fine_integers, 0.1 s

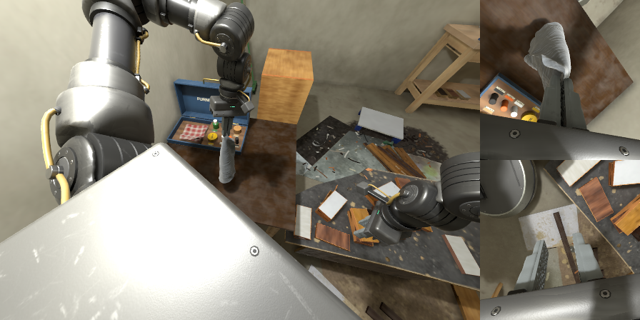R 423 -149 215, 0 0 -100, 100 -1 0, 31. L 369 353 317, -27 -2 -96, -87 44 23, 2. Head 42 55. Camera 104 49 719, 43 38 -82, 67 -74 0
42336,-14887,21518,22302,22091,36,3093,36861,35300,31667,15394,-24573,-1887,232,7321,9583

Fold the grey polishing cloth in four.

42357,-14887,21528,22326,22074,45,3093,38109,33320,34754,17051,-23706,-2147,537,7294,9585
